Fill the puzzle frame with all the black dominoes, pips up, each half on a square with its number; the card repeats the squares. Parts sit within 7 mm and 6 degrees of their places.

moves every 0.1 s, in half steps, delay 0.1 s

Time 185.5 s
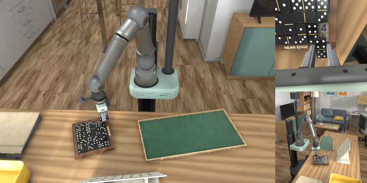C542 R448720439500600500469500595024e498604484

R484508500500502500500
hold
hold
hold
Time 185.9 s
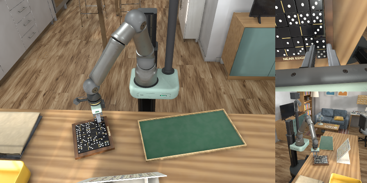C542 R444722439500600500470500596024e497604483

R503502501
R504504500
R503508501
R500512500
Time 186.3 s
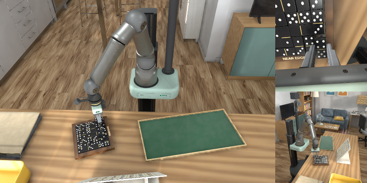C542 R445723439500600500470500596024e497604483

R498510497
R497506495
R498504497
R499504498
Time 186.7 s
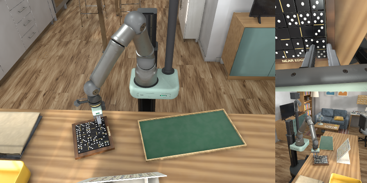C542 R444725439500600500470500595024e497605481

hold
R500502500
hold
R500500500
R500500500500500500540
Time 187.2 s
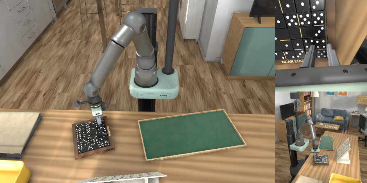C542 R444725438500600500470500595024e496606481

R500500500500500500540
R500500500500500500540
R500500500500500500540
R500500500500500500535
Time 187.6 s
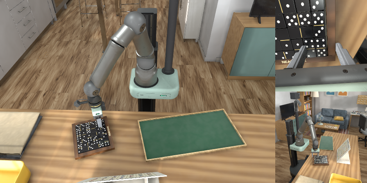C542 R444725438500600500470500595096e496606481

hold
R500496500
R500482500
R500466500
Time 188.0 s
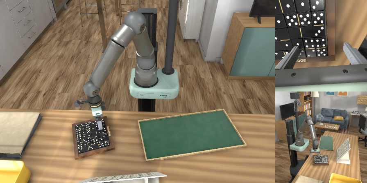C542 R444724438500600500470500596100e497605482

R501446497
R500428493
R504420484
R507418473
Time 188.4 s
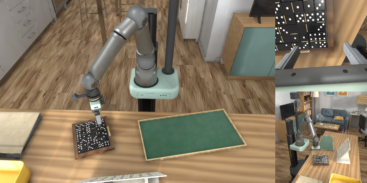C542 R445709437500600500470500596100e500601489

R511422461
R512426453
R513430448
R512436451
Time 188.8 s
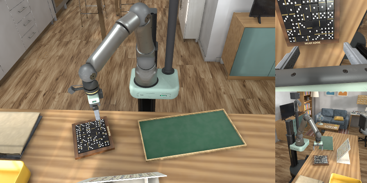C542 R447692427500600500470500596100e502600491

R510448459
R509462472
R504480484
hold
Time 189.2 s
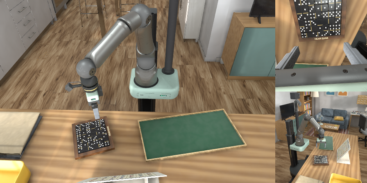C542 R449683420500600500470500595100e503601489

hold
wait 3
R498500501
hold
hold
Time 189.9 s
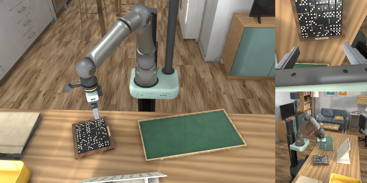C542 R449683420500600500470500595100e503601489

hold
hold
hold
hold
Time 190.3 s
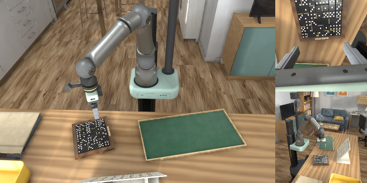C542 R449683420500600500470500595100e503601489

hold
hold
hold
hold
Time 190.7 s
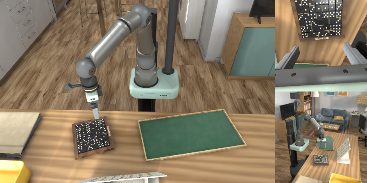C542 R449683420500600500470500595100e503601489

done
